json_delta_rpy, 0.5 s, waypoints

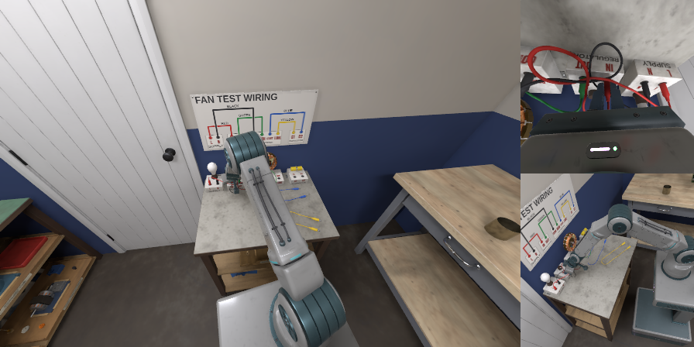R 744 92 68, 57 5 -82, -11 99 -2, 11. Base. Head -16 42. Camera 2 127 772, 72 -20 -67, -27 -96 0

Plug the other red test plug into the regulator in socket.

{"arm": {"position": {"x": 1.3, "y": -0.2, "z": -4.9}, "grip": 0.00}, "head": {"pan": -0.1, "tilt": -0.2}}
